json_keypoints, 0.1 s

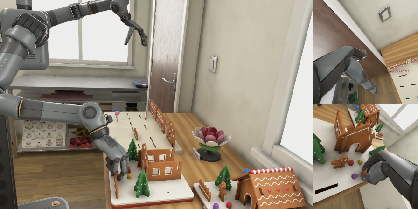R 280 -613 36, 0 0 -100, 51 -86 0, 10, tips 17 35 124, 25 62 125, 6 60 125, -14 42 56. L 606 36 428, 0 0 -100, -100 0 0, 96, tips 17 13 122, 29 -106 123, 6 -107 125, -18 -107 121. Base. Camera 28 -1312 513, 46 84 -29, 88 -46 8
{"right": {"points": [280.2, -613.3, 155.8, 272.8, -600.0, 35.9, 287.9, -625.8, 35.8], "thumb": [17.1, 34.6, 123.8], "index": [24.9, 62.1, 124.7], "middle": [5.6, 59.8, 124.7], "ring": [-13.5, 42.3, 56.5]}, "left": {"points": [605.9, 35.6, 548.3, 547.8, 35.7, 428.4, 663.8, 35.7, 428.3], "thumb": [16.9, 12.6, 122.0], "index": [29.1, -106.0, 123.5], "middle": [5.6, -106.9, 124.6], "ring": [-18.0, -107.0, 121.0]}, "base": [0.0, 0.0, 0.000]}

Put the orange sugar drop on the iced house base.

{"right": {"points": [280.3, -613.4, 157.1, 271.6, -598.0, 37.2, 289.3, -628.3, 37.1], "thumb": [17.1, 31.6, 123.8], "index": [24.8, 64.3, 124.7], "middle": [5.6, 62.0, 124.8], "ring": [-13.3, 41.5, 57.0]}, "left": {"points": [605.8, 35.9, 548.4, 547.8, 35.9, 428.4, 663.8, 35.9, 428.4]}}
